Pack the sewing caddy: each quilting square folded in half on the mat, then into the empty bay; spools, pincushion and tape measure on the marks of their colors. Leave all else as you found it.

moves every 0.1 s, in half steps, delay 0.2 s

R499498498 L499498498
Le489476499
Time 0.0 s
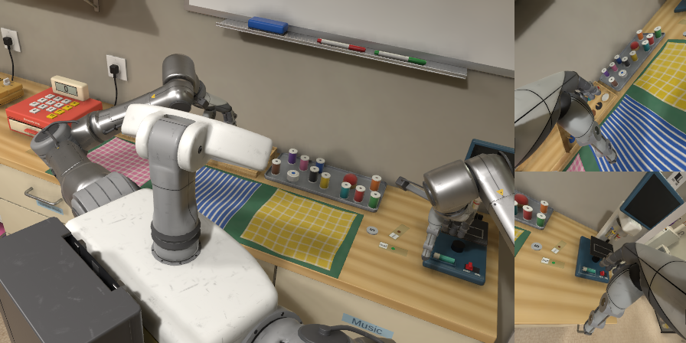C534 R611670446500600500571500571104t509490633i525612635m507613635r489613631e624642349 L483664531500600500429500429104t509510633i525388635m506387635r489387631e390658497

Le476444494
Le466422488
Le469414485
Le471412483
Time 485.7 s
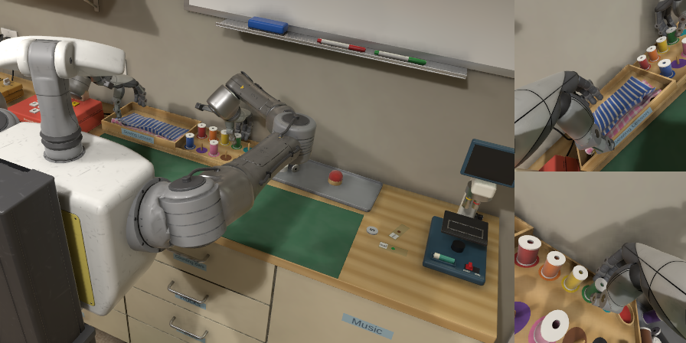C534 R497701596506599511544487589022t515531634i525569636m507569635r489564632e531639494 L408683602508599511440514421077t511496634i525403635m506402635r488402631e320602531

Ri500501500m500501500
Rt500497500i500503500m500503500r500504500
Rt499494500i500508500m500507500r500508500
Rr500510500
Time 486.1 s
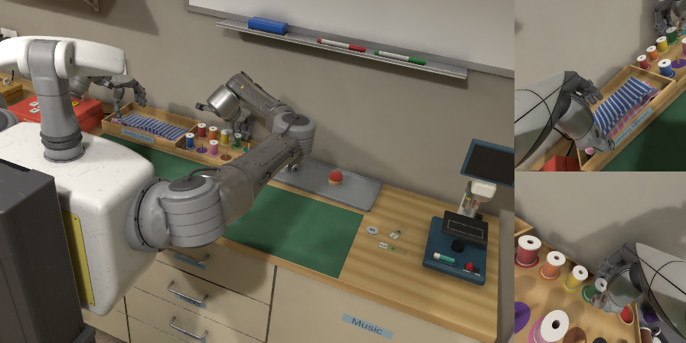C534 R497701596506599511544487589027t515529634i525571635m507572635r489567632e531639494 L408683602508599511440514421077t511496634i525403635m506402635r488402631e320602531

Rr500510500
Rm500502500
Rm500502500
hold
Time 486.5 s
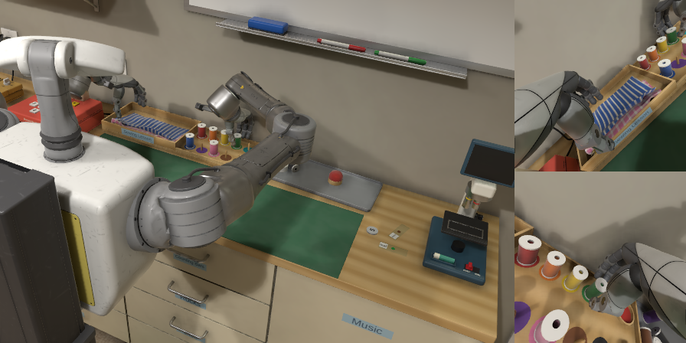C534 R496701595506599511544487589037t514524634i525578636m507576635r489578632e531640494 L408683602508599511440514421077t511496634i525403635m506402635r488402631e320602531

Rm500503501
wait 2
R502482499m500503500
R503464497
R508444492501504502500e504484499
R517436485503510503500
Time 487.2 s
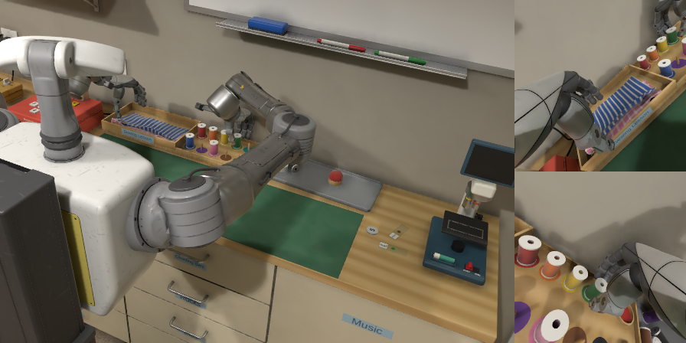C534 R496699596506599512544487589037t514524634i525578636m506576635r489578632e531638494 L408683602508599511440514421077t511496634i525403635m506402635r488402631e320602531

R527448476506516507500
R535466468508522508500m500499500
R539480465510526508500
R536486470510526508500m500498500
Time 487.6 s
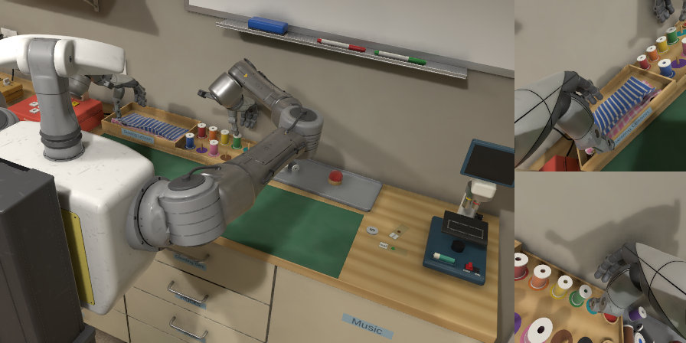C534 R502687591503599515555485583039t514524634i525578636m507580636r489578632e537634490 L408683602508599511440514421077t511496634i525403635m506402635r488402631e320602531

R533492475508526508500
R530496480508526506500
R527498483509526504500
R527498485509528504500
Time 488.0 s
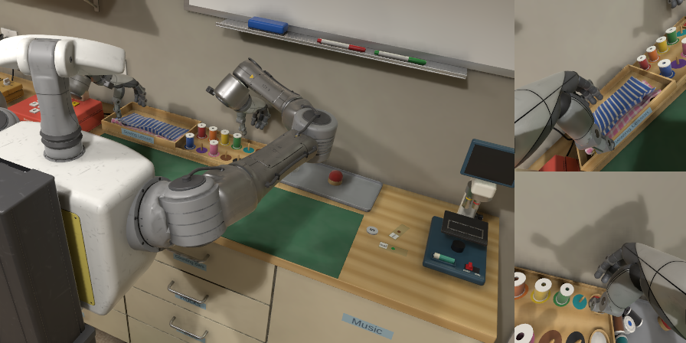C534 R508685587501598522569484571038t514524634i525578636m507578636r489578632e542633486 L408683602508599511440514421077t511496634i525403635m506402635r488402631e320602531

R527498485509528504500
R526498487509526504500
R524498490511526503500
R525498492509528502500
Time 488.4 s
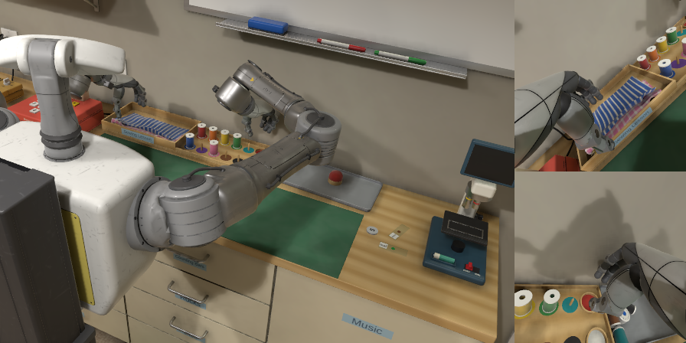C534 R514685584503596528582481554038t514524634i525578636m507578636r489578632e543634485 L408683602508599511440514421077t511496634i525403635m506402635r488402631e320602531

R525498492508528500500
R523498494506528500500
R523498494506528500500
R521498494506528500500
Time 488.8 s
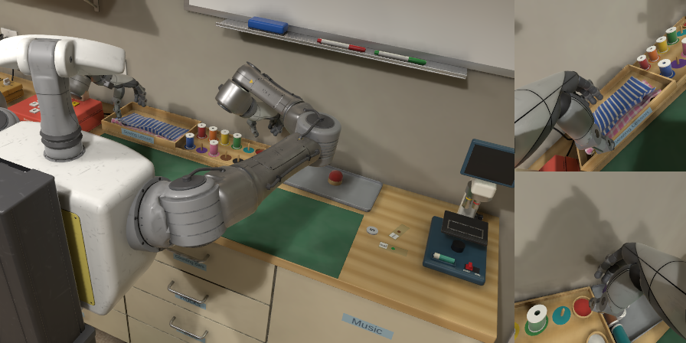C534 R519685583508594534591480535038t514524634i525578636m507578636r489578632e542635486 L408683602508599511440514421077t511496634i525403635m506402635r488402631e320602531

R520500497504528501500e476486521
R520500499504528499500e470474526
R518498499502530499500e465480524
R517498502502530499500e459482527
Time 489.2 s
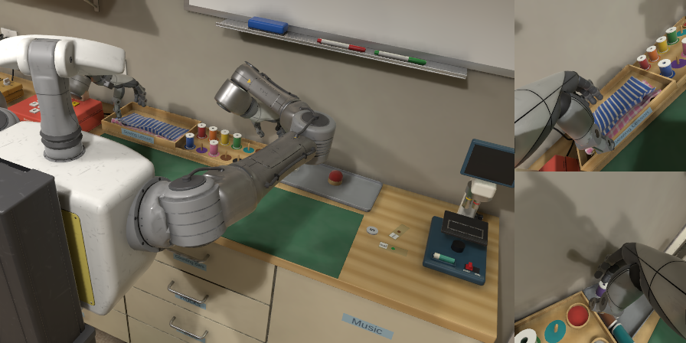C534 R524686583514592535597479514038t514524634i525578636m507578636r489578632e538632489 L408683602508599511440514421077t511496634i525403635m506402635r488402631e320602531

R521502503504528499500e461486527
R527504501504526499500e468494521
R544516495502522499500e487516507
R557530489502514501500e508526498
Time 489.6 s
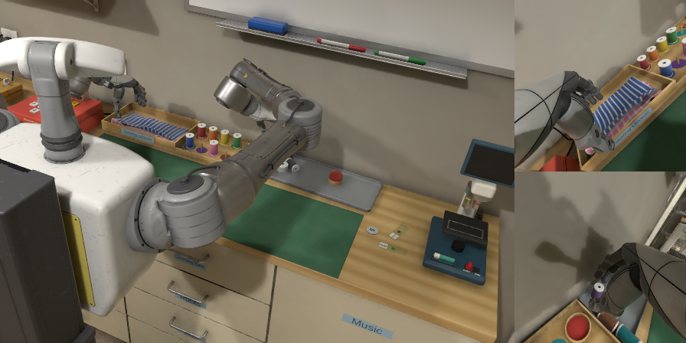C534 R530686584523591533597479490038t514524634i525578636m507578636r489578632e532629494 L408683602508599511440514421077t511496634i525403635m506402635r488402631e320602531

R552552486
R534562489500502500500
R514556492
R503542495
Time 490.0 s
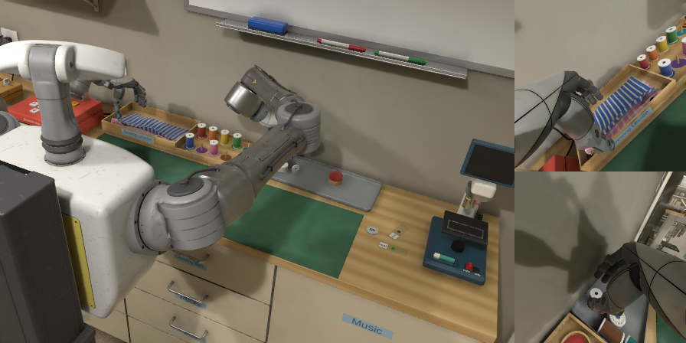C534 R540696582525591532597480484038t514524634i525578636m507578636r489579632e534634492 L408683602508599511440514421077t511496634i525403635m506402635r488402631e320603531

R499520498
hold
hold
hold
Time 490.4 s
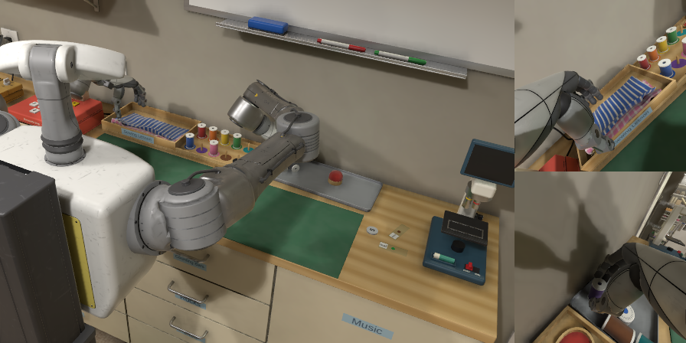C534 R540702582525591532596479484038t514524634i525578636m507578636r489579632e533638493 L408683602508599511440514421077t511496634i525403635m506402635r488402631e320603531

Rt501503500i500496500m500496500r500496500
Rt501507500i500492500m500493500r500492500
Rt502510500i500489500m500490500r500490500
Rt501504500i499494500m500494500r500494500
Rm500495500r500495500
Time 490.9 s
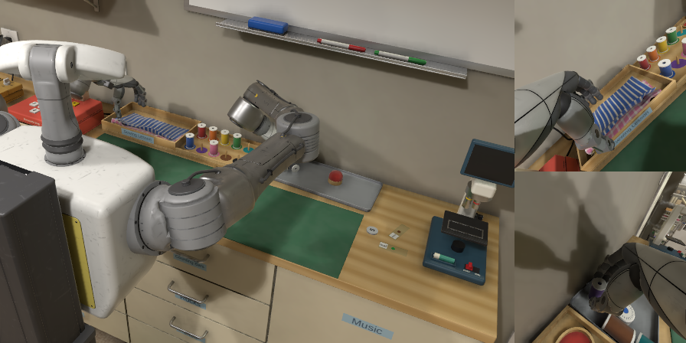C534 R540702582525591532596479484028t515528634i525572636m507573636r489573632e534638493 L408683602508599511440514421077t511496634i525403635m506402635r488402631e320603531

Rt500504499i499497499m500499499r500495500
Rt501511497i499494498m500499499
Rt501515496i499492497m500498498
Rt501514496r500498499
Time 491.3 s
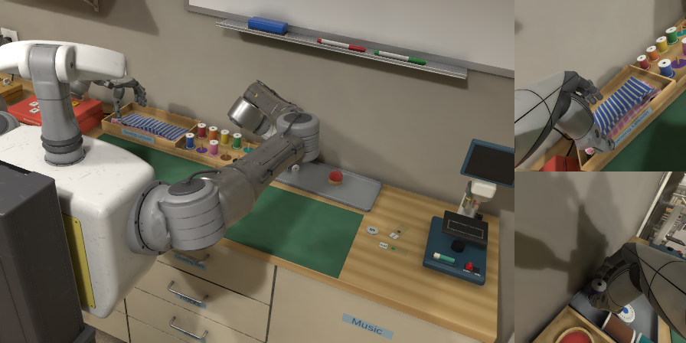C534 R540702582525591532596479484023t515530634i525569636m507569635r489565632e534638493 L408683602508599511440514421077t511496634i525403635m506402635r488402631e320603531

Rt501514496i499491497m500495498r500498499
Rt501514497i499491498
Rt501513497
Rt501514497
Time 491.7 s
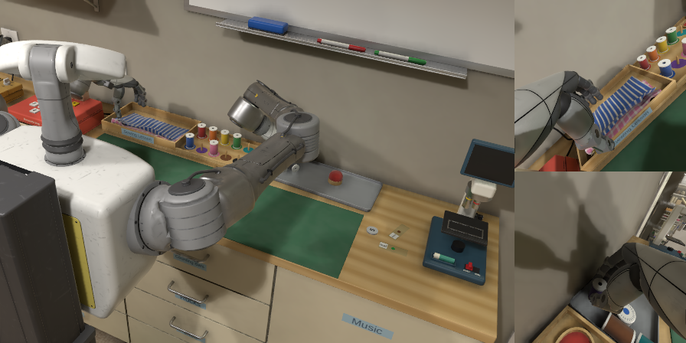C534 R540702582525591532596479484021t515532634i525569635m507569635r489564631e534638493 L408683602508599511440514421077t511496634i525403635m506402635r488402631e320603531

R501490496t501514496
R501476496t500514496
R495454497t500514496r500499500
R487436499t500513496
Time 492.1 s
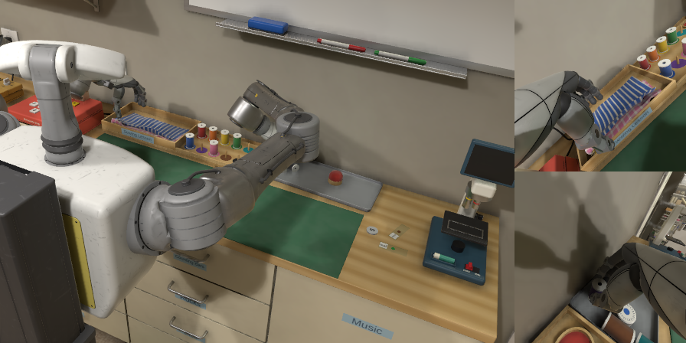C534 R540701582525591532596479484021t515531634i525569636m507569635r489563631e534636492 L408683602508599511440514421077t511496634i525403635m506402635r488402631e320603531

R470434497500498500500t500513496
R445448496500494500500t500513496m500496499r500499500
R435466496500486500500t500514496
R442480499500478500500t500514496
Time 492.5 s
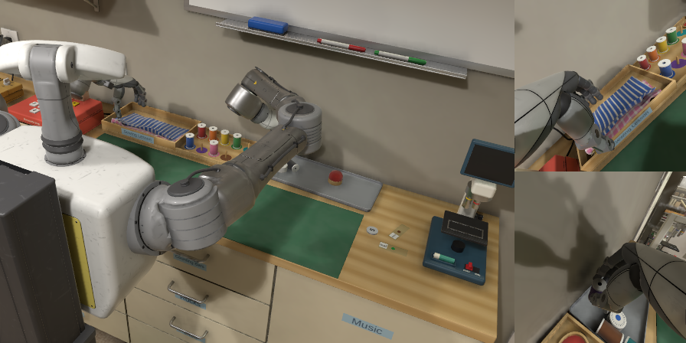C534 R535689582525591532597479485021t515531634i525569636m507569635r489562631e533629493 L408683602508599511440514421077t511496634i525403635m506402635r488402631e320603531

R454490497500474500500t500514497
R464496497500472500500t500513497
R468496498501472502500t500513496
R470496497501472502500t500514496
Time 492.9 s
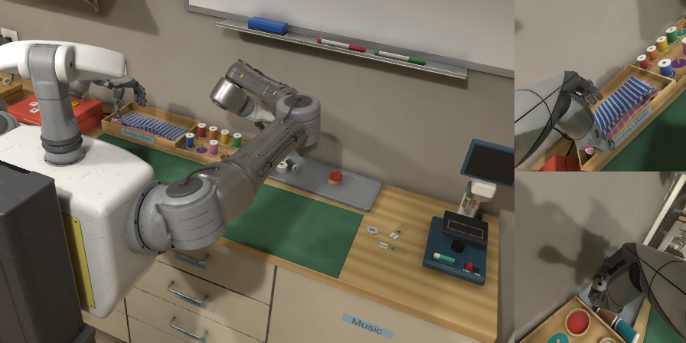C534 R523685582520591536598479501021t515531634i525569636m507569635r489562631e534626492 L408683602508599511440514421077t511496634i525403635m506402635r488402631e320603531

R472494497500472500500t500514496
R474496496500470500500t500514496
R475496498500470500500t500513496
R477496498501472502500t500513496
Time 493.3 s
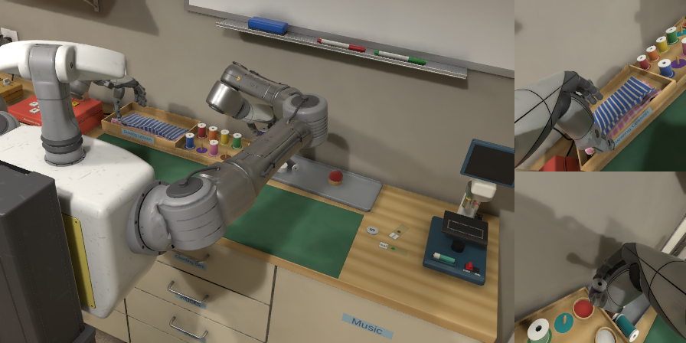C534 R515685582510591540595479524021t515532634i525569636m507569635r489562631e538625489 L408683602508599511440514421077t511496634i525403635m506402635r488402631e320603531

R477496498501472502500t500513496e516508490
R477498498501472502500t499513497
R475498498500472500500t499513497
R474498496500472500500t499513497
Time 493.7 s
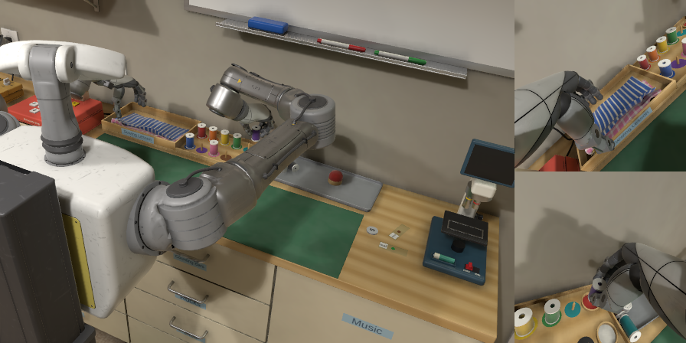C534 R510685583503591541589479541021t515531634i525569636m507569635r489562631e542625486 L408683602508599511440514421077t511496634i525403635m506402635r488402631e320603531

R472498497501472502500t499514496
R470498497501472502500t499514496
R470498497500472500500t499514496
R474498496500472500500t499514496
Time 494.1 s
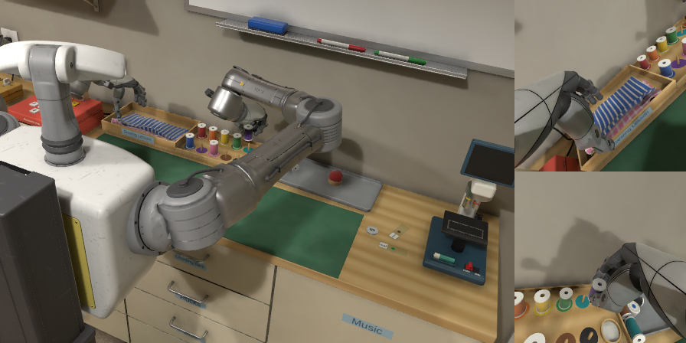C534 R504685583494591540578479559021t515531634i525568636m507569635r489562631e544624484 L408683602508599511440514421077t511496634i525403635m506402635r488402631e320603531

R478498495501470502500t499514496
R478498495501470502500t499514496i500492498
R481498497501472502500t499514496
R481500497501472502500t499514496
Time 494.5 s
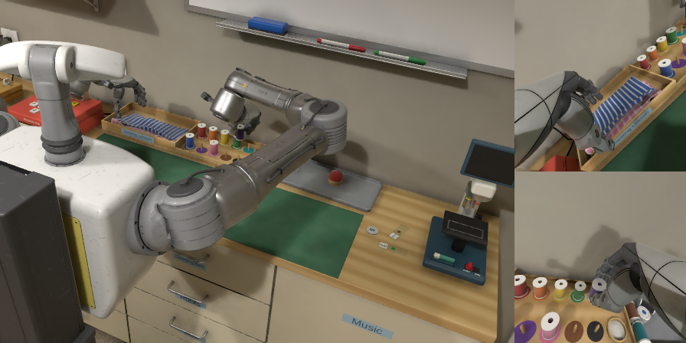C534 R497685582486592538564479574021t515531634i525568636m507569635r489562631e547625481 L408683602508599511440514421077t511496634i525403635m506402635r488402631e320603531

R481500497500472500500t499514496
R482500494500472500500t499514496
R482500494502472501500t499514496
R481500497501472502500t499514496
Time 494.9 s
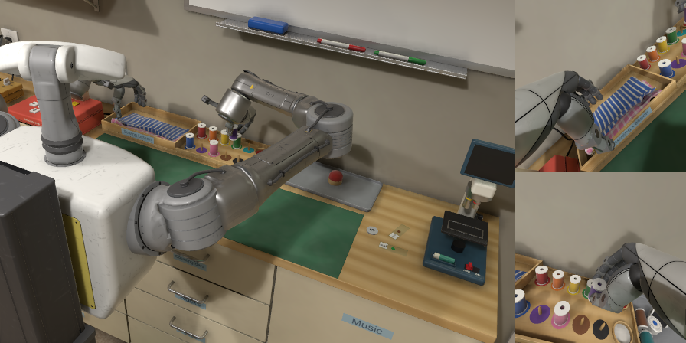C534 R492685582479592534547479586021t515532634i526568636m507569635r489562631e549625479 L408683602508599511440514421077t511496634i525403635m506402635r488402631e320603531

R477502498500472500500t499514496
R470500497500470500500t499514496
R465502499501472502500t499514496
R453504504501472502500t499514496
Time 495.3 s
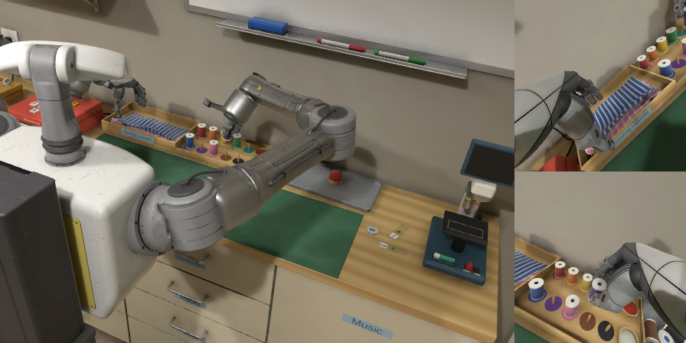C534 R487686582472592529528479594021t515532634i526568636m507569635r489562631e550626478 L408683602508599511440514421077t511496634i525403635m506402635r488402631e320603531

R444510508501478502500t499514496
R435518513501488502500t499514496
R441524513501494502500t499514496
R456522513t499514496
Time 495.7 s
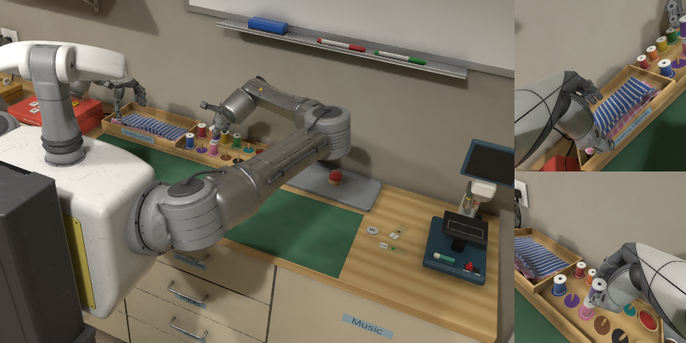C534 R477688583467592523511479597021t515532634i526568636m507569635r489562631e545628484 L408683602508599511440514421077t511496634i525403635m506402635r488402631e320603531

R477516508t499513496
R492506502t499513496i498492497
Rt499513496
Rt499513496
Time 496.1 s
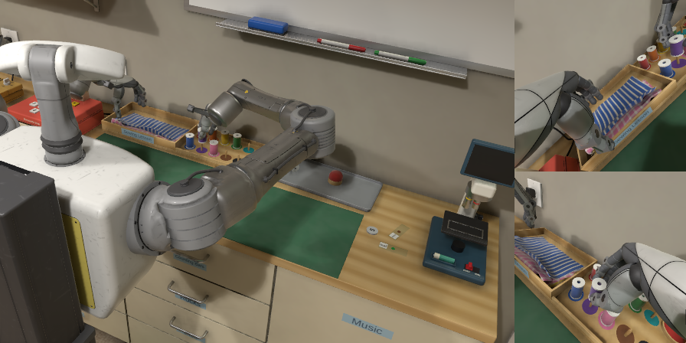C534 R468692586466591522509480597021t515532634i526568636m507569635r489562631e541631487 L408683602508599511440514421077t511496634i525403635m506402635r488402631e320603531

R499498496t499513497
Rt499513497
R501498496498500501500t499513497
R501498496497500503500t499514496
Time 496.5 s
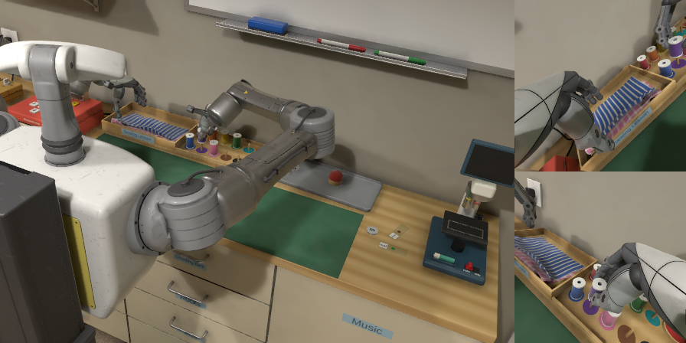C534 R468692586466591523509479597021t515532634i525568635m507569635r489562631e541631487 L408683602508599511440514421077t511496634i525403635m506402635r488402631e320603531

R501498498t499514496
R501500498499500502500t499514496i499492498
R501504498499500502500t499513496
R501506496t499513496
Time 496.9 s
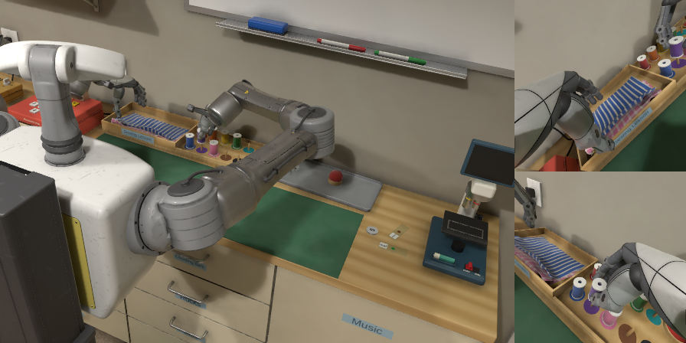C534 R468692586465591521509481598021t515532634i525568635m507569635r489562631e541631487 L408683602508599511440514421077t511496634i525403635m506402635r488402631e320603531

R501508496t499513496
R501508498t499513496
R501510498t499513497
R501510496t499513497
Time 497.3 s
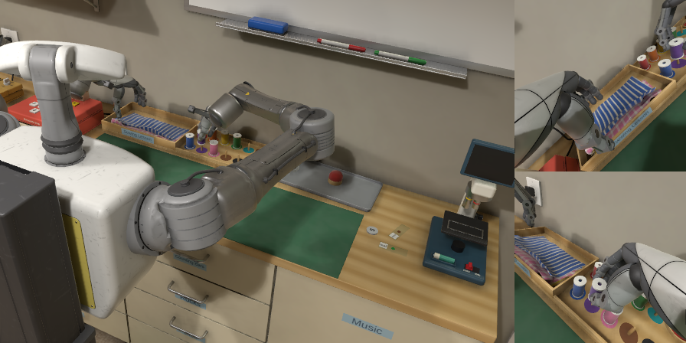C534 R468694586464591520509482598021t515532634i526569635m507569635r489562631e541633487 L408683602508599511440514421077t511496634i525403635m506402635r488402631e320603531

R499510496t499513497
R499508498t499513496
R501508498t499514496
R501510496t499514496
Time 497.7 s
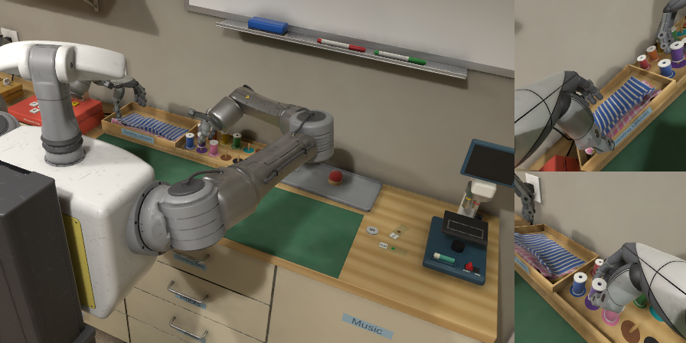C534 R468696586464591520509482598021t515532634i526568635m507569635r489562631e541634488 L408683602508599511440514421077t511496634i525403635m506402635r488402631e320603531

R499510496t499513496
R499510496t499513496
R501508498t499513496
R501506498t499513496
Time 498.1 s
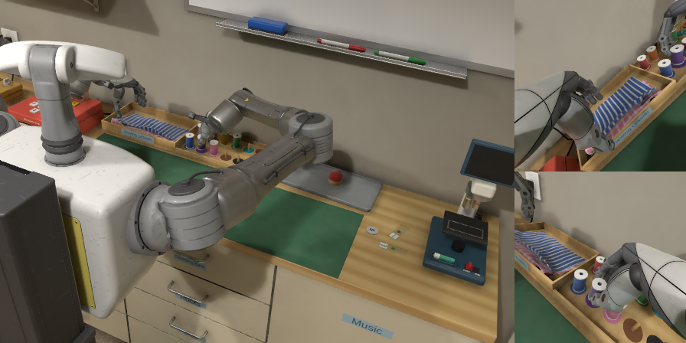C534 R468699586464591520509482598021t515532634i526568635m507569635r489562631e540636488 L408683602508599511440514421077t511496634i525403635m506402635r488402631e320603531

Rt499513496
Rt499513496
Rt499513497
Rt499513497
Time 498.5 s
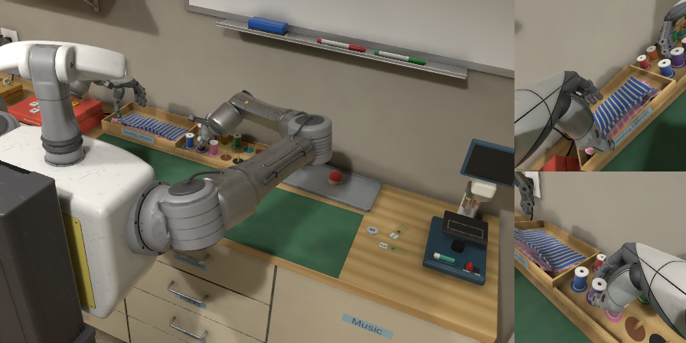C534 R468700586464591520510482598021t515532634i526568635m507569635r489562631e540636488 L408683602508599511440514421077t511496634i525403635m506402635r488402631e320603531

Rt499507498i499496499m500498499
Rt500500499i500501500m500500501
Rm500501500r500501500
Rt500499500i500501500
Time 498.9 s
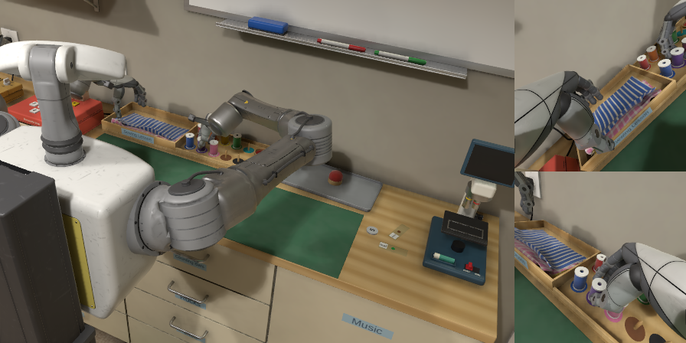C534 R468700586464591520510482598023t515530634i526570636m507570636r489562631e540636488 L408683602508599511440514421077t511496634i525403635m506402635r488402631e320603531

Rm500501499r500502500
Rt500499500i500501500m500502500r500502500
Rt499496500i500505500m500505500r500506500
Rt499494500i500507500m500507500r500510500
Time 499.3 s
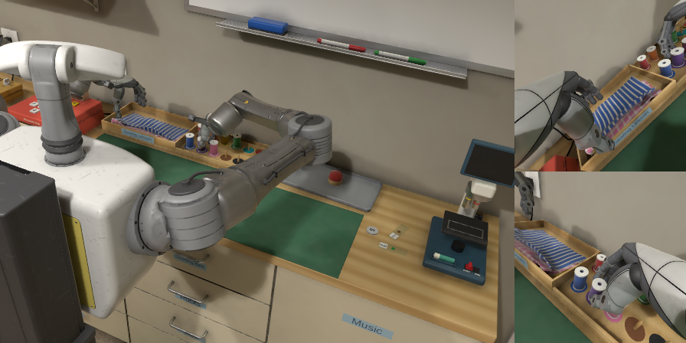C534 R468700586464591520510482598025t515529634i526570636m507571635r489563631e540636488 L408683602508599511440514421077t511496634i525403635m506402635r488402631e320603531

Rt499495500i499506500r500511500
Rr500510500
hold
hold
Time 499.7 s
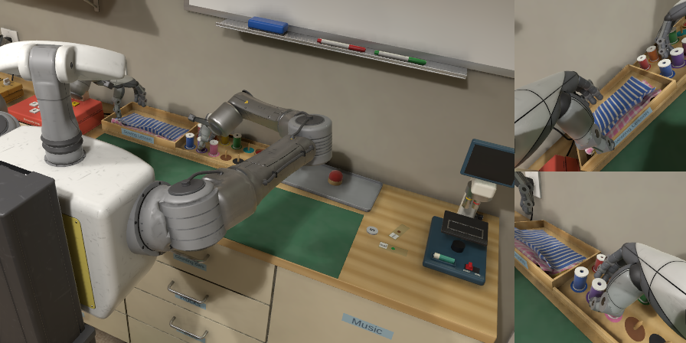C534 R468700586464591520510482598037t514524634i525577636m507578635r489575631e540636488 L408683602508599511440514421077t511496634i525403635m506402635r488402631e320603531

hold
hold
R501484496t499497501i500504500m500503500r500504500
R501466496t499493500i500507500m500507500r500507500 L501498496500502500500
R507448494499502498500i500507500r500507500 L505498495
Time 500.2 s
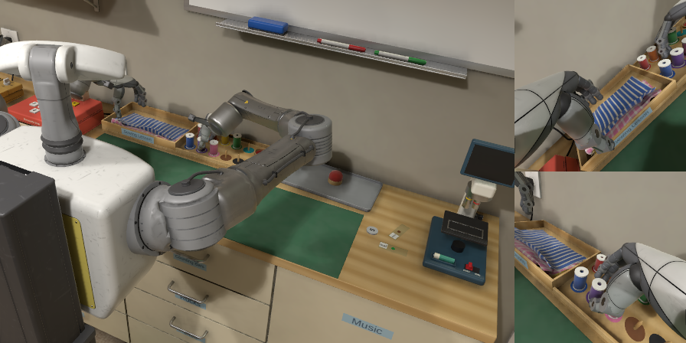C534 R468698586464591521510482598041t514522634i525580636m507580635r489580631e540636488 L408683602508599511440514421077t511496634i525403635m506402635r488402631e320603531

R516438492497506495500 L506498492502504499500
R538444488493512489500 L510498489502506499500
R556462484490516486500 L513498486500508500500
R570480482490516484500 L515498486500510500500
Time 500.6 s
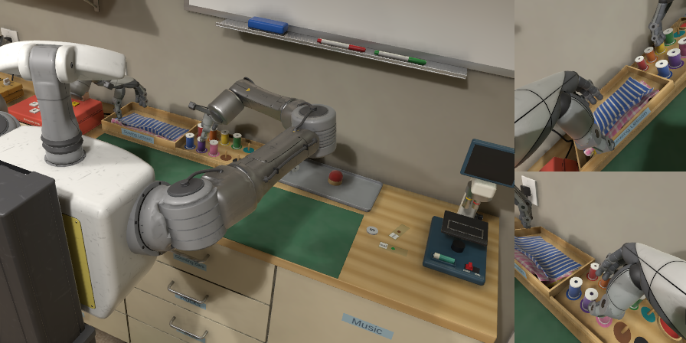C534 R473688585469593520514484598052t513517634i525585636m507585635r489586631e542627486 L409683601509599511438514423077t511496634i525403635m506402635r488402631e320603531

R580490483487516483500 L515496486500510500500
R584498482485516483500 L515498486500510500500
R584498482486516485500 L515498486500510500500
R586500482486514487500 L513498486500508500500
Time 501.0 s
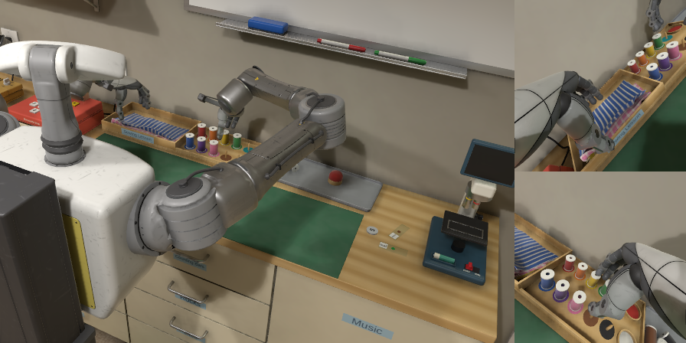C534 R489686581482597515524490597052t513517634i525585636m507585635r489586631e546620482 L412683598510599511432514428077t511496634i525403635m506402635r488402631e321602531

R587502484488514487500 L512498489500508500500
R587502484488514487500 L512498489500508500500
R584504482489512488500 L512498489500508500500
R584510480491512490500 L511498487500508500500
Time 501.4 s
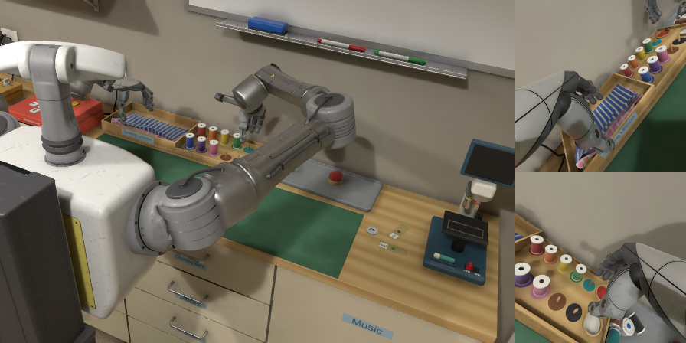C534 R508687578492599507533496594052t513517634i525585636m507585635r489586631e549618478 L415683596510599510428514432077t511496634i525403635m506402635r488402631e322602532

R579520479492512492500e512502489 L511496487500508500500
R565534481494512493500 L512496489500506500500
R548546486497508495500 L510498491500506500500
R525546492497504497500 L506500492
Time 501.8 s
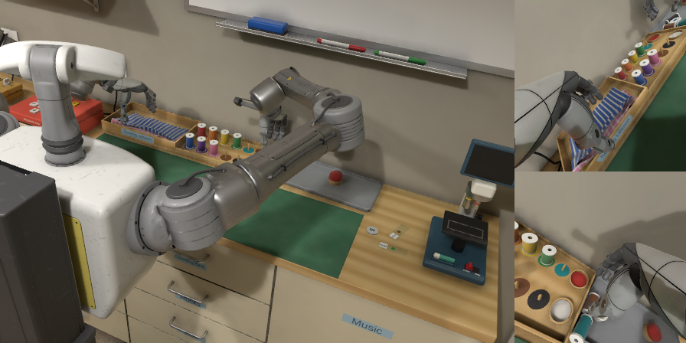C534 R526693574499600501542500591052t513517634i525585636m507585635r489586631e553618474 L418683594511599509424514437077t511496634i525403635m506402635r488402631e323601532

R507536496 L505498495500502500500
R499518498 L503498495500502500500
hold
hold
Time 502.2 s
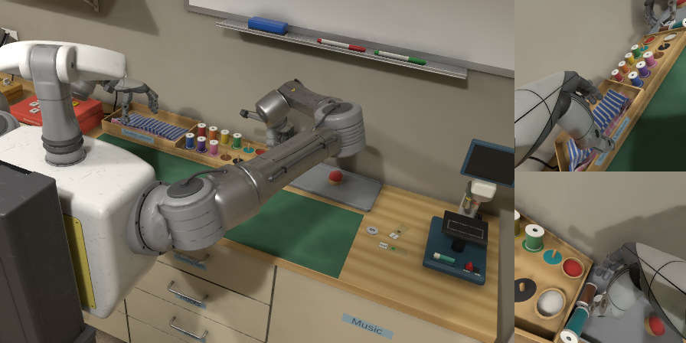C534 R528699573500600500543500590052t513517634i525585636m507585635r489586631e553621474 L418683593511599509423514438077t511496634i525403635m506402635r488402631e323600532

hold
R499500498
R497504497
R497508497
R498508499
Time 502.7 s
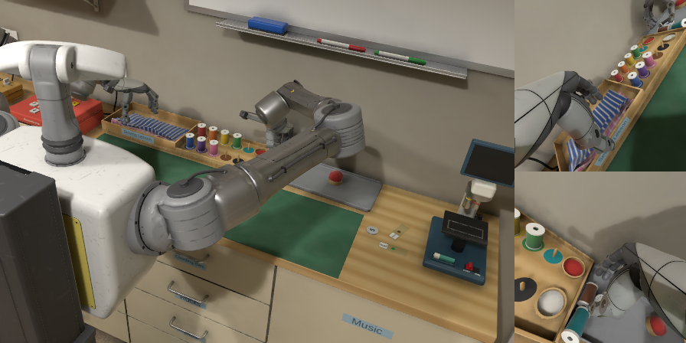C534 R528700573500600500543500590052t513517634i525585636m507585635r489586631e553622475 L418683593511599509423514438077t511496634i525403635m506402635r488402631e323600532

R500508500
R501506502
R503504503
R505506505502500499500
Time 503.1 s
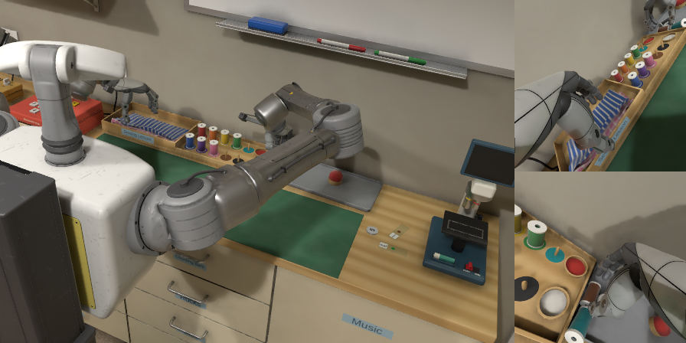C534 R527701574500600500543500590051t513518634i525585636m507585635r489586631e553623475 L418683593511599509423514438077t511496634i525403635m506402635r488402631e323600532

R505506505t500498501
R503506505504500499500
R503508505
R503510503504500499500
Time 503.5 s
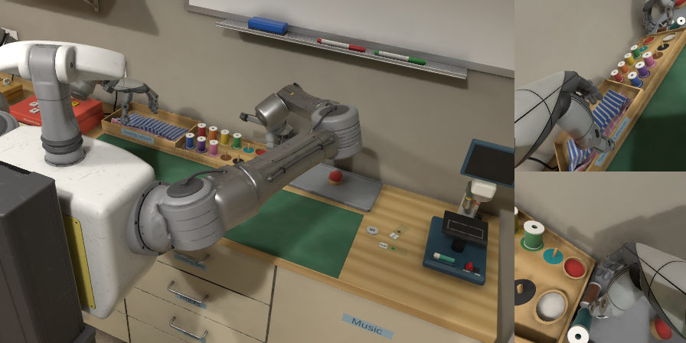C534 R528702575500600501543499590053t513516634i525585636m507585635r489586631e552623476 L418683593511599509423514438077t511496634i525403635m506402635r488402631e323600532

R498500494502500499500
hold
R501502496t500501500
hold
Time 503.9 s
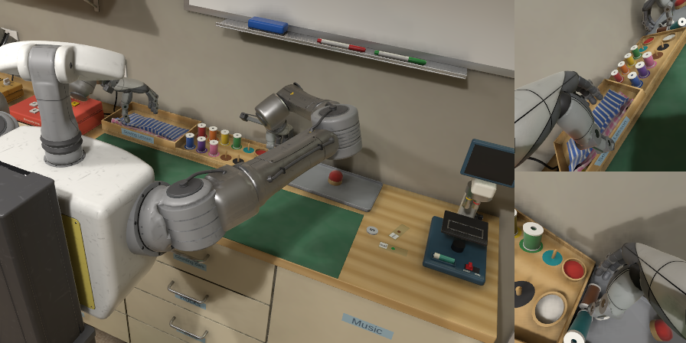C534 R528702575500600501543499590053t513516634i525585636m507585635r489586631e552623476 L419683593511599509423514438077t511496634i525403635m506402635r488402631e323601532

Rt500501500
R499502498500500500500
R499504498502500499500
R503502503
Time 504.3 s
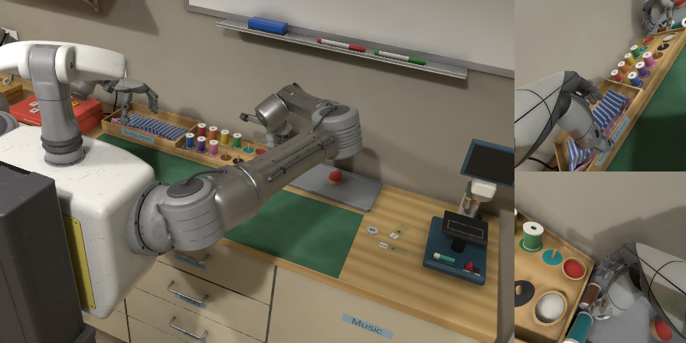C534 R528702575500600501543499590053t513516634i525585636m507585635r489586631e552623476 L418683593511599509423514438077t511496634i525403635m506402635r488402631e323600532

R506502507
R504504509
R504504509t501503500
R504502509t501505500
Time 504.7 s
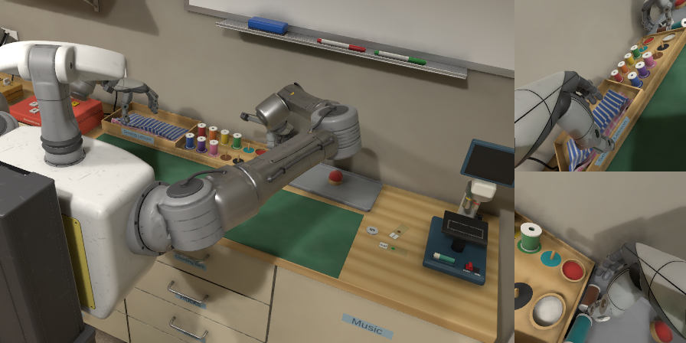C534 R529702577500600501543499590056t512513634i525585636m507585635r489586631e552624477 L418683593511599509423514438077t511496634i525403635m506402635r488402631e323600532

R506504507
R503504503t501507499
Rt501507499
Rt501507499
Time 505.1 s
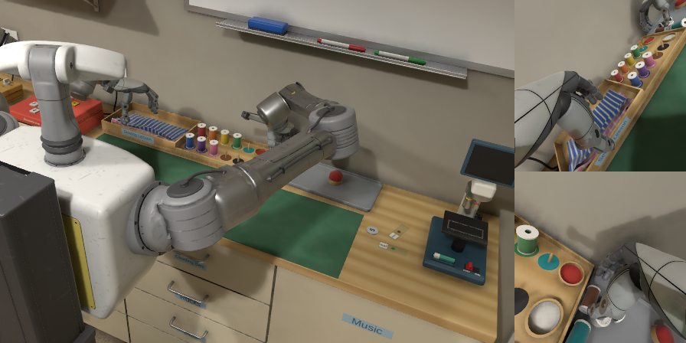C534 R530702578500600501543499590055t513514634i525585636m507585635r489586631e551625477 L418683593511599509423514438077t511496634i525403635m506402635r488402631e323600532

Rm499500500
hold
hold
R501500496
R500498494t500503501m500501500
